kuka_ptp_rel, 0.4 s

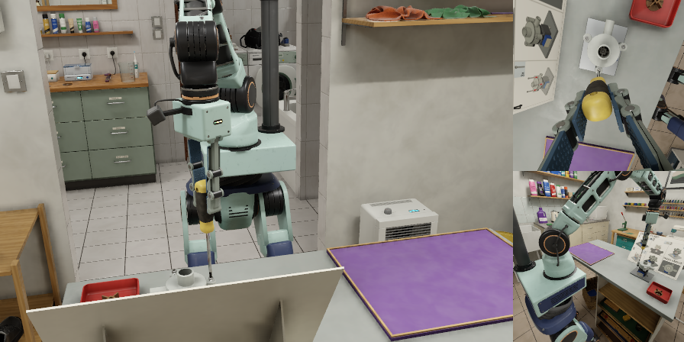R joints 30 37 23 72 -14 74 55, 589 -157 277, 0 0 -100, -88 -47 0, 31. Torso joints 400. Base. Camera 1452 -252 636, -92 20 -34, 22 97 -2

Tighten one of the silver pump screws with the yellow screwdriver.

PTP_REL {A1 -5.68, A2 -0.82, A3 -9.66, A4 -0.43, A5 5.99, A6 -0.48, A7 41.81}
GRIP(0.0)
